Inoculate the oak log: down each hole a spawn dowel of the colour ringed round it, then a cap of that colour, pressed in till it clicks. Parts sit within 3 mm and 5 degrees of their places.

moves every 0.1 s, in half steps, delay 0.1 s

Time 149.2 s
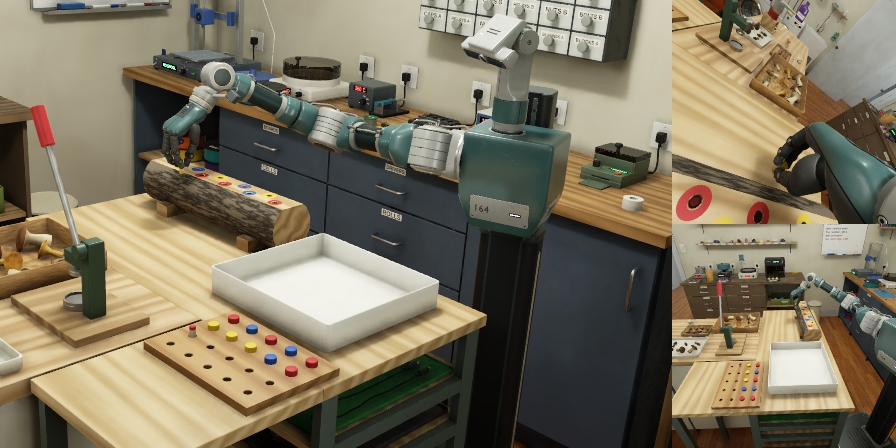C520 R419660781500600500421500439002t515539624i523555625m505558625r490543556l478542551e508645816

R488496601e495498494
R490500585
R493508560502502501500
R496508534
R500504515m501494497
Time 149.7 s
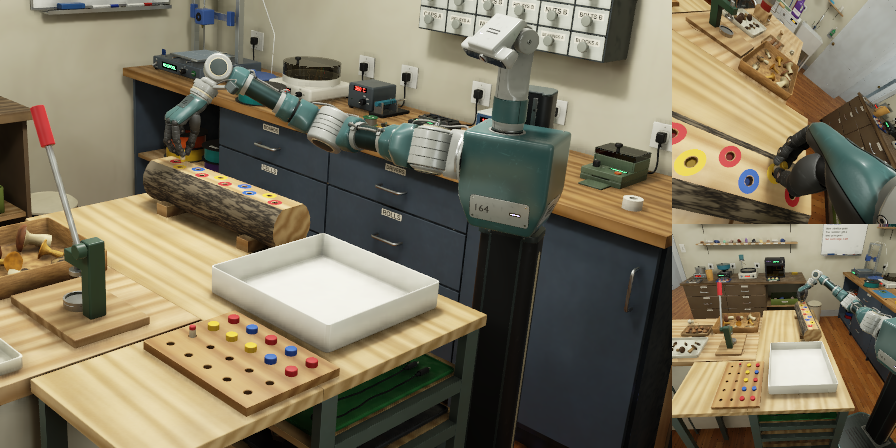C520 R416660802500600500421500439002t515539624i523555625m505558625r490543556l478542551e508645816

R501500502
hold
hold
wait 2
R502500494
R500500494
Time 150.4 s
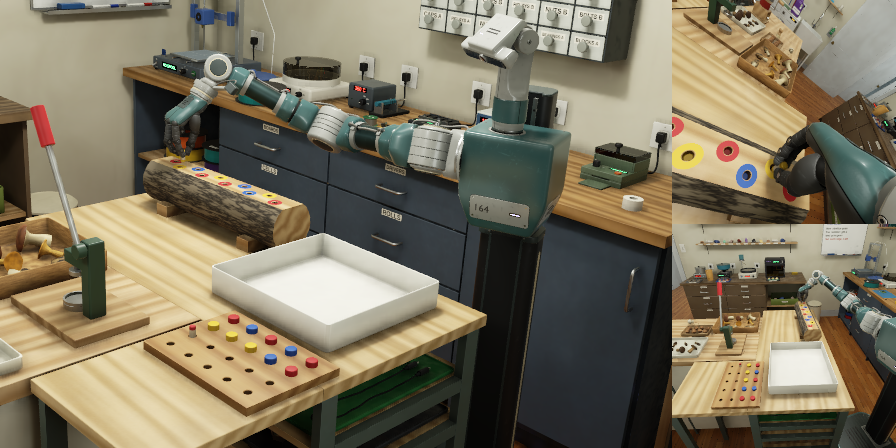C520 R416661804500600500420500439002t515539624i524554625m507558625r490543556l478542551e508645816

hold
hold
hold
R499504498
R492510498
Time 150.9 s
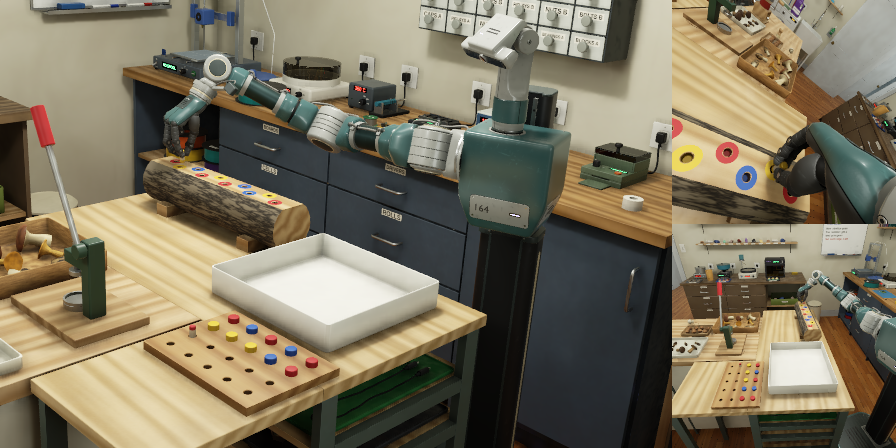C520 R415661803500600500420500439002t515539624i524554625m507558625r490543556l478542551e508645816

R494516498
R498516499
R502514499
R502512499
R502508499
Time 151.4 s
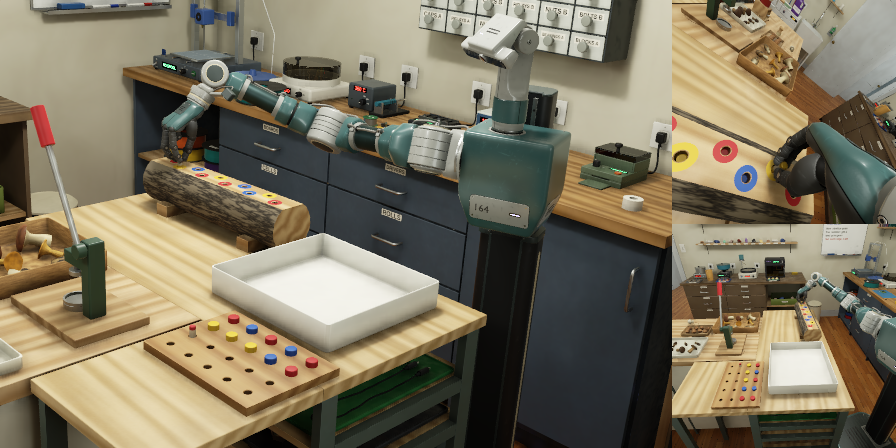C520 R414665803500600501421500439002t515539624i524554625m507558625r490543556l478542551e508645816

hold
hold
hold
Rt500504499i500499500m500497499
R502500499t501500500i500499500m500499500
Rt500499500i500501500m500501500
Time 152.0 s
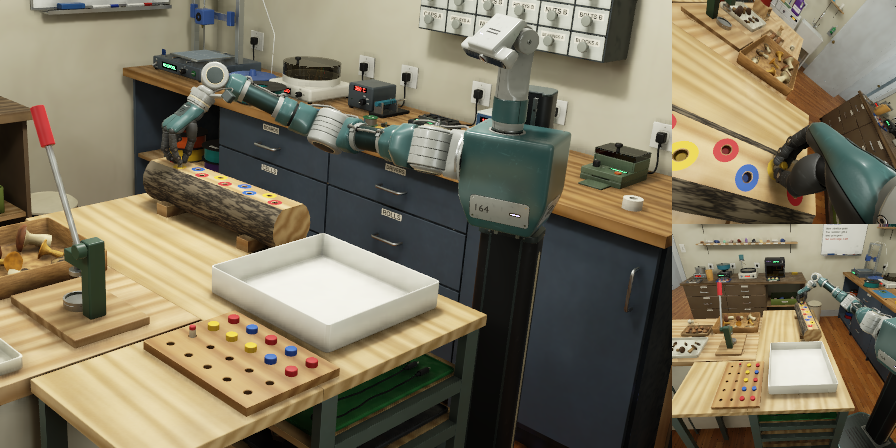C520 R414666803500600500420500439003t515539624i524554625m507558625r490543556l478542551e508646816

Rt500498500i500502500m500502500
Rt500498500i500503500m500503500
R503492497t500498500i500503500m500503500
R503478497t500491500i500510500m500508500r500499502l500498502
R505468491m500506500r500498506l500499503
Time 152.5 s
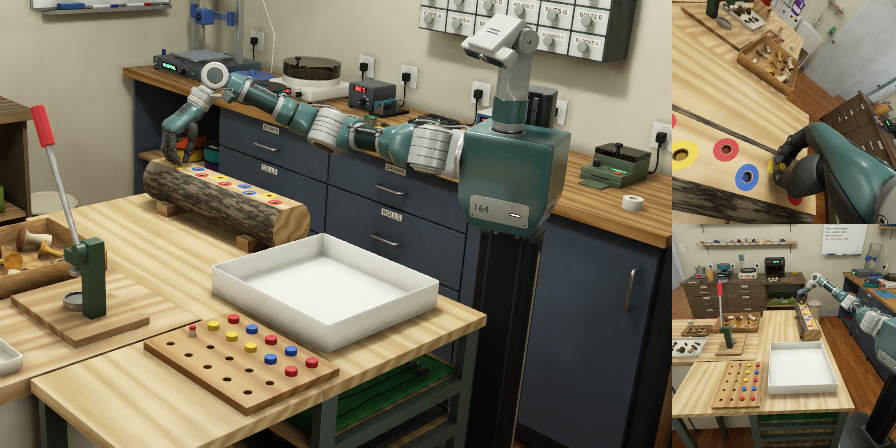C520 R414666803500600500420500439009t515536624i524557625m507562625r490543556l478542551e508646816

R511478462i500508500r500499505l501498506
R517494426500498500500t500496500r500499503
R521506398r500500502l500500503
R525512386500498500500r500500502l500500502
R526512383r500500503l500500502
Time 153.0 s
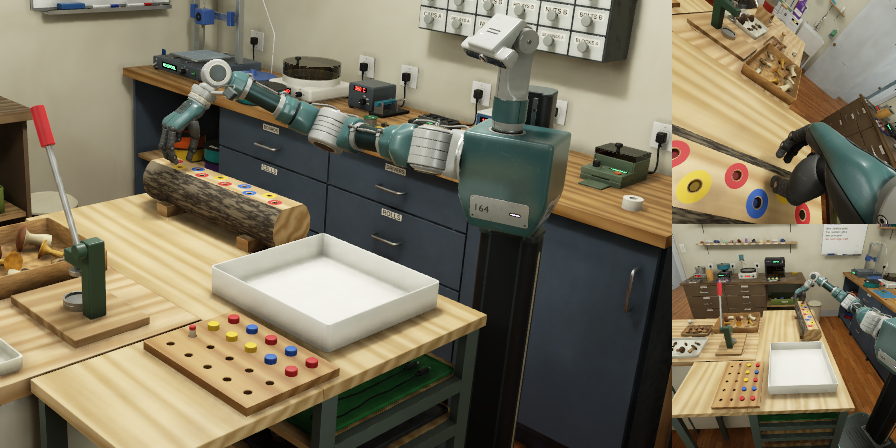C520 R417662791500600500421500439025t515527624i524567625m507567625r490541562l479540557e509646817

R526514383500498500500e494506492
R526514383r500500502e485502485
R526514383498498499500e482498482
R525512384r500499501e479490479
R527514385500498500500r500499501e474488474
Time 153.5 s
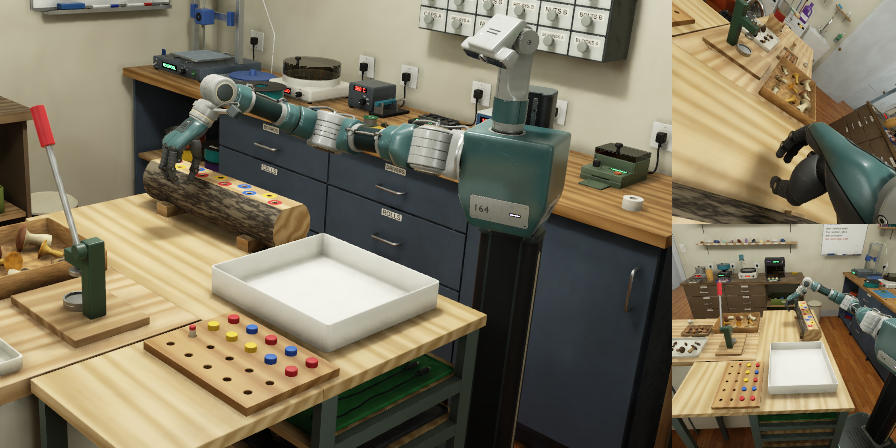C520 R422666761500600501422500438026t515526624i524567625m507567625r490541565l479540559e507646815

R527514385e472488469
R527516385499498502500
R525514384
R527514385500496500500
R527514385
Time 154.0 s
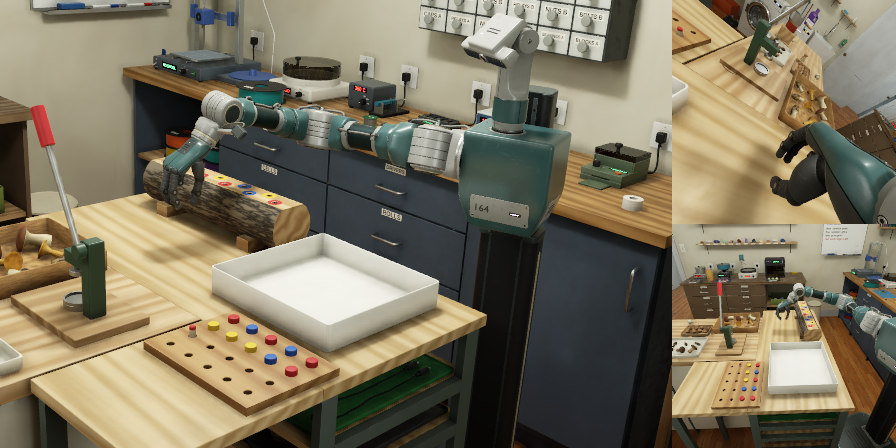C520 R428670731500600501423500437026t515526624i524567625m507567625r490540566l479540559e499642807

R527516385
R525514386
R526514387498498501500
R526514387
R528516387500498500500
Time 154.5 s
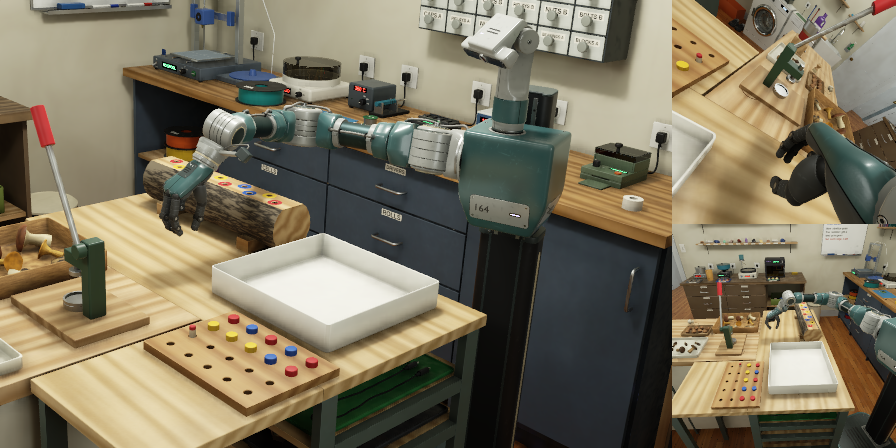C520 R434673701500600501424500435026t515526624i524567625m507567625r490540566l479540559e489637791

R527514385500498500500
R527514385
R526514387499498502500e484486406
R526514387499498502500e488486399
R526512387e495486396
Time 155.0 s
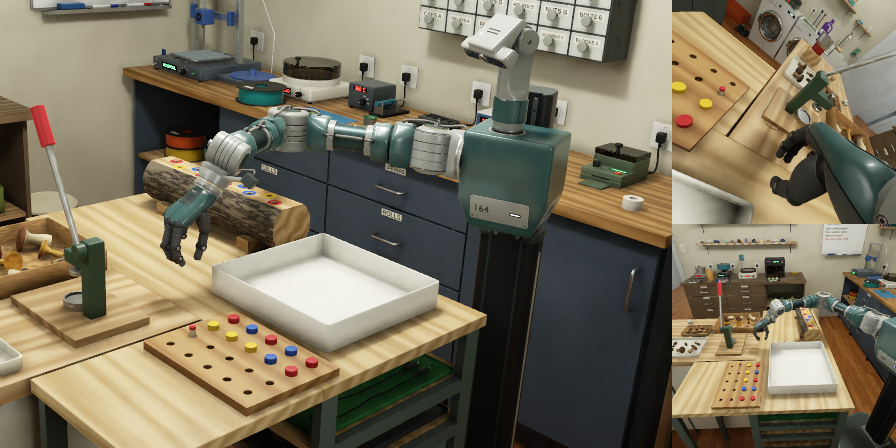C520 R440678672500600501425501434026t515526624i524567625m507567625r490540566l479540559e482634767

R528516387498498501500
R526516387
R526516389500498500500
R527516393500498500500
R525514405
